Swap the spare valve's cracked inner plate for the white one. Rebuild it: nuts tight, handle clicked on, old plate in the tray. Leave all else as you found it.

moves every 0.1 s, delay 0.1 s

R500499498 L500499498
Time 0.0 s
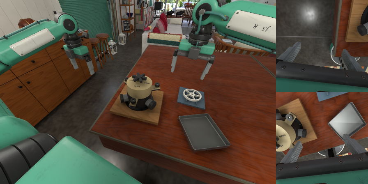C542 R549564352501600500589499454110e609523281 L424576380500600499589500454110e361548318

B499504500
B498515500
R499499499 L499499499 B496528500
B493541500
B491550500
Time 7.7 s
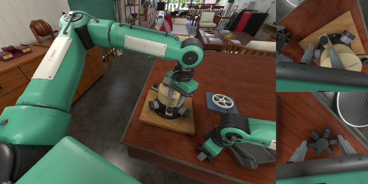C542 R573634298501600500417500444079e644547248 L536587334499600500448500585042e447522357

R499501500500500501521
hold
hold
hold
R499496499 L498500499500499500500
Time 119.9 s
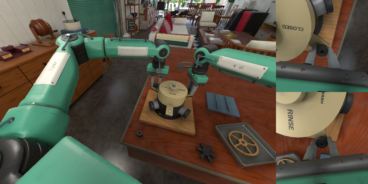C542 R571603366501600500506500600029e613539283 L523602381499600500409499541028e432540361

R499500498500520501500 L501498498500521499500
R499500498500505501500
hold
hold
R498500498500499501510 L500498498500500499510
R498500498500499501509
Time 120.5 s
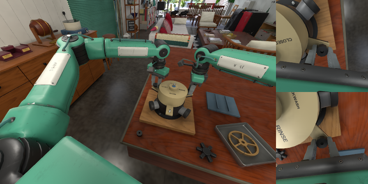C542 R571603366500600500534500594029e613538283 L523602381499600500424500565028e433541361

R499499498
hold
R501499499500488500500 L500500499500487500500
R500500499500466500500 L500499498500465500500
R500499499501450500500 L500499498500450500500e504497500
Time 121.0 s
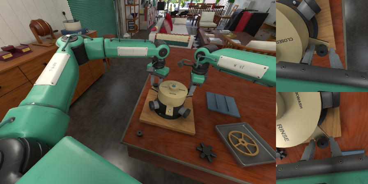C542 R570603366500600500527500596038e613538283 L523602381500600500420500560038e432541361

R500499499501445500500 L500499499500446500500
R500499498501445500500 L501499499500446500500e504494499
R500499498501445500500 L500499499500445500500
R501499499500445500500 L500498499500444500500e503494499
R501499499500445499500 L500499498499445500500
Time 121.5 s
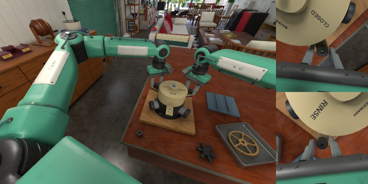C542 R570603366500600500434500575038e614542283 L523602381500600500406500465038e432538361

R500499499501445500500 L500499498500445500500e504494499
R500499498501445500500 L500499499500445500500
R500499498501445500500 L500498499500445500500e504494499
R500499499501445500500 L500499499500445500500e504491498
R500499499500445500500 L500499499500445500500
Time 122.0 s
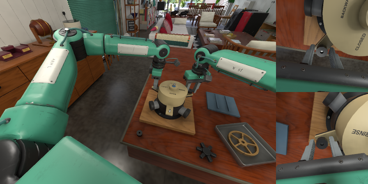C542 R570603366500600500402500480038e615545284 L523602381500600500483500401038e433534360

R500499499500445500500 L500499498500445500500e504495499
R500499499501446500500 L500499499500446500500e504492498
R501499498501445500500 L500499499500445499500
R501499498500445500500e499502501 L501499498500445499500e505493498
R500499499500445500500 L500499498499445500500
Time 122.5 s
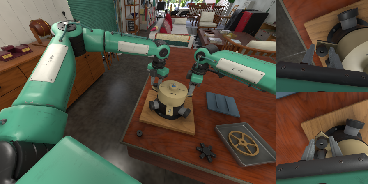C542 R570603366500600500467500406038e615547284 L523602381500600501576500435038e434529359

R499499499501445500500 L500499499499445500500e506492498
R500499499501445500500 L500499499500445500500
R501499499501445500500 L500498499500445500500e506491497
R500499498500445500500 L500499498500445500500
R500499498500445499500 L500499499500445500500e506491497
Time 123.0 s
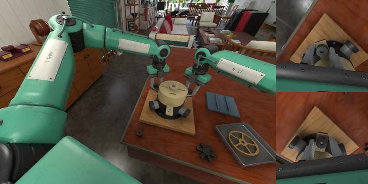C542 R570603366500600501565501424038e616548284 L523602381500600500594500533038e436524357

R500499499501445500500 L500499499500445500500
R500499499501458500500 L500498499500458500500
R500499499500480500500 L500499498500480500500
R500499499500495500500
hold
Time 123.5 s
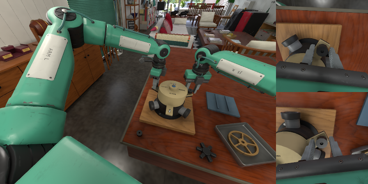C542 R570603366499600500600501494038e615550284 L523602381500600500541501591038e437520356

hold
R500499498500500500462 L500499499500500500462
hold
hold
hold
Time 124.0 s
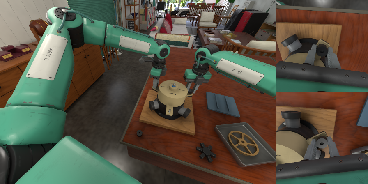C542 R570603366499600500600501495029e616550284 L523602381500600500541501591029e437520356

R500499499500512500500 L500499498500512500500e502502501
R500499499500533500500 L500499498500532500500
R500499499499547500500 L500499498501547500500e499510504
R500499499499551500500 L500499499501552500500
R501499499500552500500 L500499499500552500500e499511504
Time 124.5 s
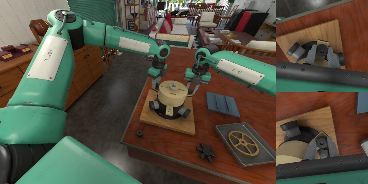C542 R570603366500600500589501454028e616549284 L523602381499600500574501567029e437522356

R501499498499552500500 L500499499500552500500
R501499498499552500500 L501499499500552500500
R501499498499552500500e497495501 L500499499500552500500e499511504
R501499498499552500500 L501499499500551499500
R501499498499552500500 L501499499500551500500e500509503
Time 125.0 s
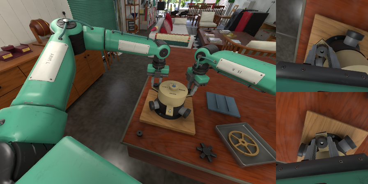C542 R570603366500600501511501401028e615547284 L523602381499600500597501474029e435528358

R501499498499552500500 L501499499500552500500
R501499497499551501500 L501499499500552499500e501510503
R501499497499552501500 L501499499500552499500
R501499497499552501500 L501499499501552500500e500508502
R500499497499552501500 L501499499501552500500
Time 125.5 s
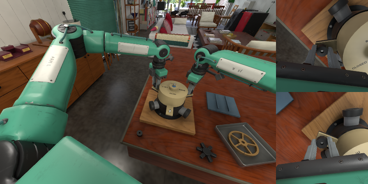C542 R570603366501600501424501435028e615545283 L523602381500600500533500406029e434532359

R500499497499552501500 L501499498500552499500
R500499497499552501500 L501499498501552499500e501507502
R500499497499551501500 L501499498501551500500
R500499497499551502500 L501499498501551500500
R500499497499552502500 L501499498501552499500e502508502
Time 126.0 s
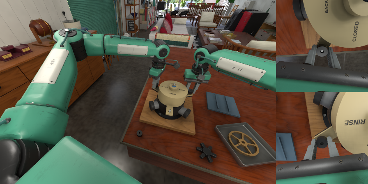C542 R571603366501600500404501527028e614543283 L523602381500600500440500420029e433536360

R499499497500552501500 L501499498501552499500
R499500497500551501500e497494501 L501499498501552499500e502507502
R499500497500552501500 L501499498501552499500
R499500497500552501500 L501499498501552499500e502508502
R499500497500541501500 L501499498500542500500
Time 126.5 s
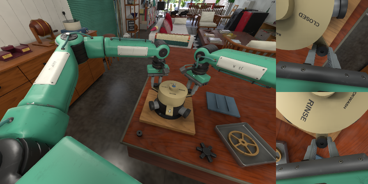C542 R571603366501600500468500595028e614540283 L523602381500600500400500504029e432539361

R499499498499521501500 L501499498500521500500
R501499498499507500500
hold
hold
R501499497500501500513 L501499498500502500514
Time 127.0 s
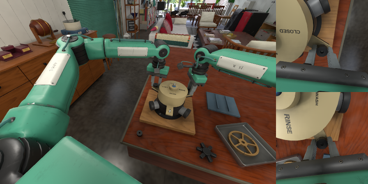C542 R570603366500600500504500600029e614539283 L523602381500600500408500540028e432541361

hold
R501499498500501500500
L500498499
R499491499 L499490499
R499475499 L499475499e502489498
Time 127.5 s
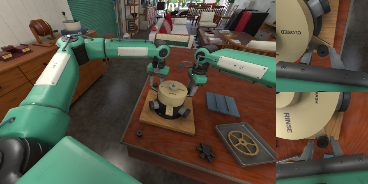C542 R570603366500600500506500600042e613539283 L523602381500600500409500542042e432541361

R500462493500491500500 L498462493500491500500e499482496
R501456484500475500500 L494457482500477500500e494478494
R502466470501464500500 L488466468500467500500e486481493
R503485453501459500500 L482482454500462500500e480485492
R504503443500458500500 L479497446500461500500e477489492
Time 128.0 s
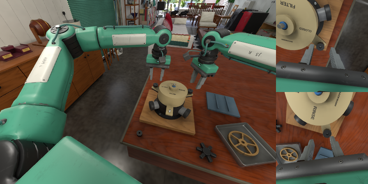C542 R571586360500600500474500596042e617531278 L520585373500600500401500513042e428531358

R504513441500458500500 L478506443499462500500e479493493
R504519443500458500500 L479513444499462500500e483495494
R504523444499458499500 L479520446499461501500e487498496
R503526445499458499500 L479525448499461500500e490500497
R503528446499458500500 L480530451499462500500e494502499
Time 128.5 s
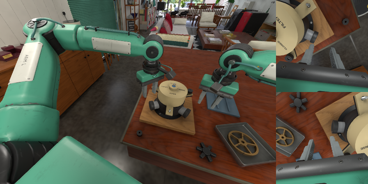C542 R572593330501600500413500549042e635536260 L509589345500600501418501443042e417527355

R502531448499459500500 L482537455499462500500e500505502
R502534452500460500500 L486543461499462500500e506511506
R502536460500462500500 L489544470499465500500e509513508
R502535468499466500500 L492542480499469500500e512515508
R501529479499473500500 L495535489499475500500
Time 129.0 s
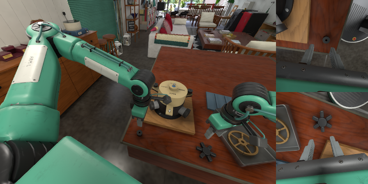C542 R574610304501600501403501474042e645547245 L500610323500600501474501403042e417530356

R500524488500480500500 L497528494499481500500
R499517494500487500500 L498518497499488500500
L499507498500495500500
hold
hold
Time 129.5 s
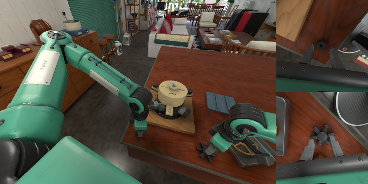C542 R574622297500600500417500444042e647553242 L499623320500600500505500400042e421537359

hold
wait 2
R499500500 L499499500
hold
L500500500
L500500500
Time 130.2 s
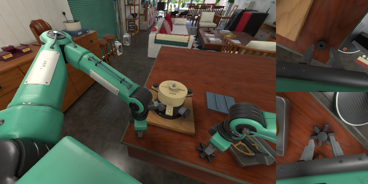C542 R574622298500600500417500444042e647553242 L498623320500600500504500400042e421537359

hold
R500499499500500500540
R500499499500500500540
R500499499500500500540
R499499499500500500529
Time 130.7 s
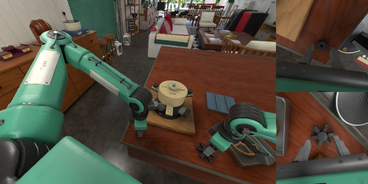C542 R574622298500600500417500444072e647553242 L499623320500600500504500400042e421537359

hold
hold
R500502499 L499501499
R499514500 L499510499
R498525501 L498520500
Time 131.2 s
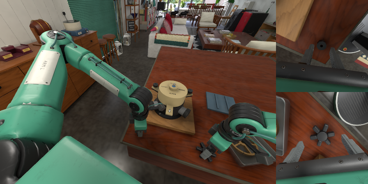C542 R574622298500600500417500444101e647553242 L499624320500600500504500400042e421537359

R499527501 L499521501
R499521500e499509503 L499516500e503508503
R499510499 L499508499e503503501
R499502499
hold
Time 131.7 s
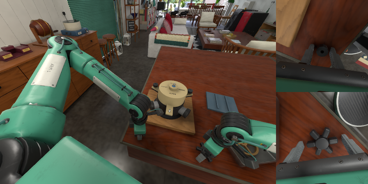C542 R573633298500600500417500444101e646559244 L498632320500600500504500400042e422542360

hold
R500499499500500500460 L500500499500501500460
R500499499500500500460 L500500499500500500460
R500499499500500500460 L500499499500500500470
R500499499500500500490
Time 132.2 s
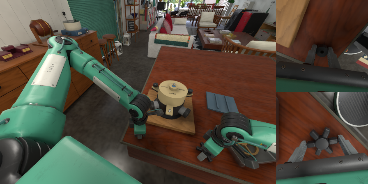C542 R573633298500600500417500444080e646559244 L498632321500600500504500400029e423542360

R500498499500500500490 L499498499
R499494499500500500490 L499490499
R499488499 L500479499500497500500
R499481499501498500500 L501468500500484500500
R500477499500493500500 L503460501500470500500e493477493
